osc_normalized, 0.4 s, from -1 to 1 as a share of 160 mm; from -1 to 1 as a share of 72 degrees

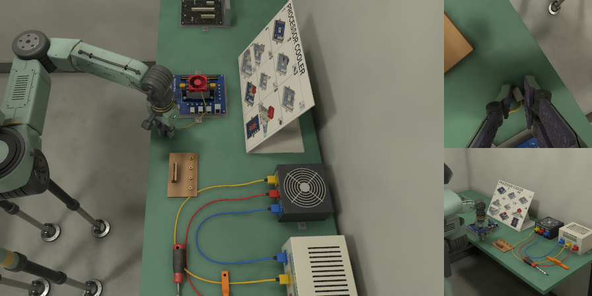R 543 243 818, 0 1 -100, -80 60 1, 17. Camera 668 -335 1745, 5 48 -87, 100 -4 3

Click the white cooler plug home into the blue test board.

[0.020, 0.019, 0.000, -0.001, 0.000, 0.323, 0.87]
